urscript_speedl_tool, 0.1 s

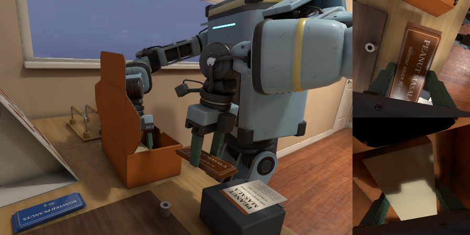R -101 327 640, 16 95 -26, 85 0 52, 73. L 79 223 444, -5 100 7, 75 0 67, 57. Base. Camera 346, 2 29 96, 100 -7 0

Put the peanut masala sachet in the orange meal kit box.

speedl(in_tool([0.000, 0.000, 0.000, 0.00, 0.00, 0.00]), a=5) # right
rq_move(49) # right
speedl(in_tool([0.000, 0.000, 0.000, 0.00, 0.00, 0.00]), a=5) # left
rq_move(137) # left
set_base([0.000, 0.000, 0.00])
